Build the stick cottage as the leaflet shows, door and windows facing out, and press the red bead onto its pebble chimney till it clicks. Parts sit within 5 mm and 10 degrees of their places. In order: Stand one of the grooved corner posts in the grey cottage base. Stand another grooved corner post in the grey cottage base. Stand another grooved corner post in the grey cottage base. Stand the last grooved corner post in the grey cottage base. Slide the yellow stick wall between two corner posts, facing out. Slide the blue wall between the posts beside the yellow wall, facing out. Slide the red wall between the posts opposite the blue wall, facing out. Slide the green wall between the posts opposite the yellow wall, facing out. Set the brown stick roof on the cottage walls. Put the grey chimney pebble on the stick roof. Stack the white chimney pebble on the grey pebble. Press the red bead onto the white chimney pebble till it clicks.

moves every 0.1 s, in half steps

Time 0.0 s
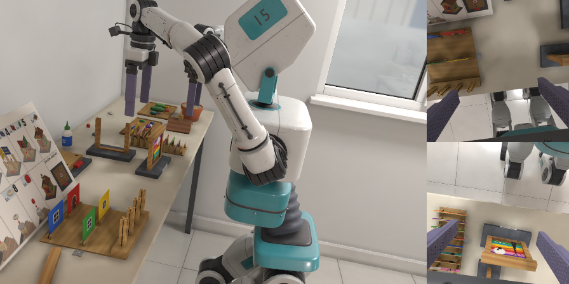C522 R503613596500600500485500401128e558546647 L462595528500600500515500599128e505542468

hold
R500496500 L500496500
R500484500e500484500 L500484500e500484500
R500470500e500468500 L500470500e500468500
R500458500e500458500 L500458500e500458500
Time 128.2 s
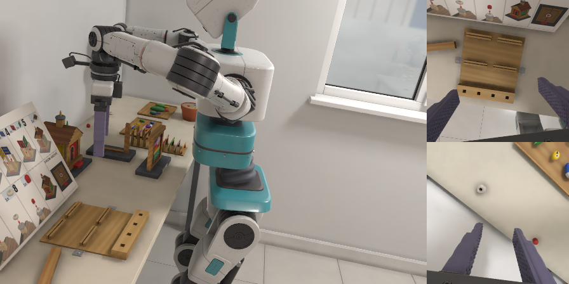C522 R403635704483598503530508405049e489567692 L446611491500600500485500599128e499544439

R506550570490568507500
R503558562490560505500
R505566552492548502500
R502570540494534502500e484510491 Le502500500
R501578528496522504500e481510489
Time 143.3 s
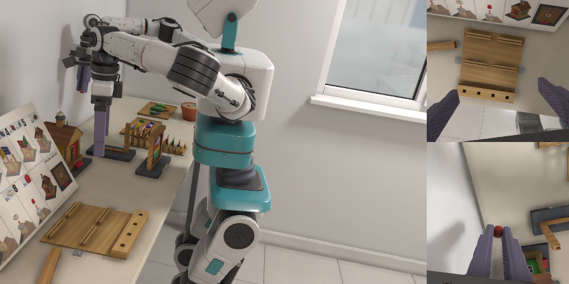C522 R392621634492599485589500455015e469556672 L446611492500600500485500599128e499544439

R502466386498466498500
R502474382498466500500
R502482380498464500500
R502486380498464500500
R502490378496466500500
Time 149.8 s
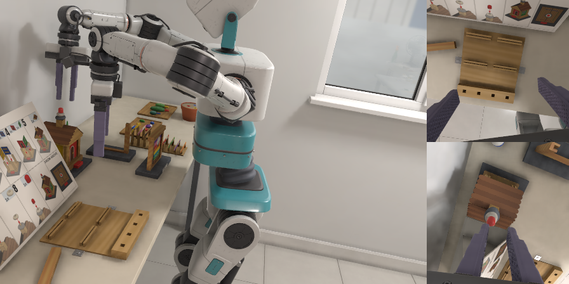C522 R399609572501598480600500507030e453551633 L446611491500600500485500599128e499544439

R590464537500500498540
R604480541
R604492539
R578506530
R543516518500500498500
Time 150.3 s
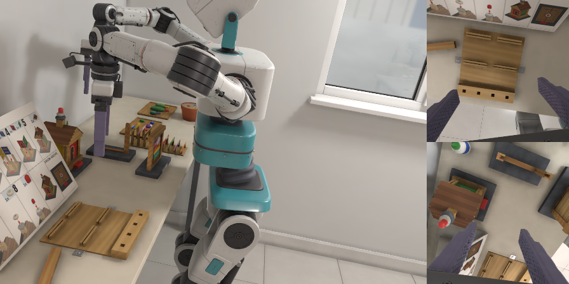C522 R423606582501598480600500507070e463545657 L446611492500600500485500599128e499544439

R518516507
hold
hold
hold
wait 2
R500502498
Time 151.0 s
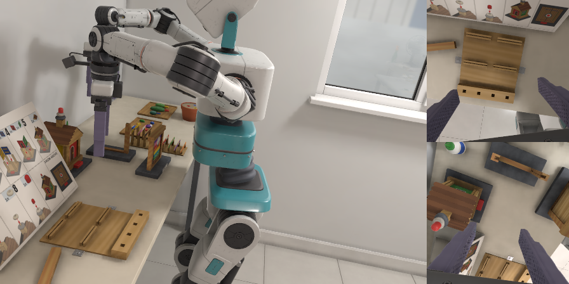C522 R424608582502598480600500507070e463546659 L446611491500600500485500599128e499544439

hold
hold
hold
hold
hold
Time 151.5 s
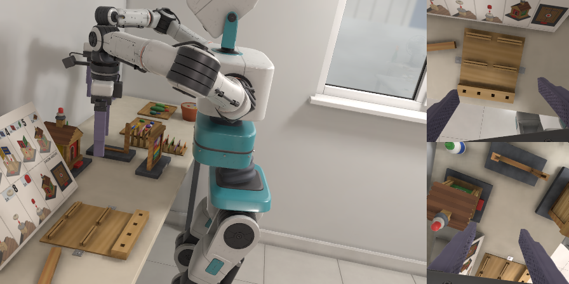C522 R424608582502598480600500507070e463546659 L446611491500600500485500599128e499544439

hold
hold
hold
hold
hold
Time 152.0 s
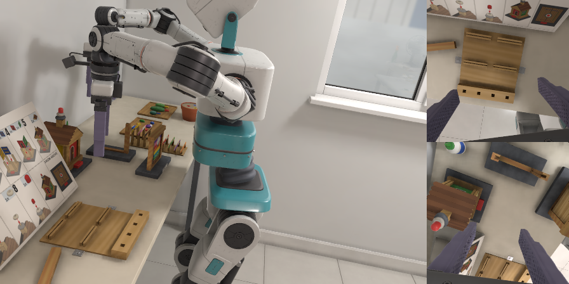C522 R424608582502598480600500507070e463546659 L446611491500600500485500599128e499544439

done
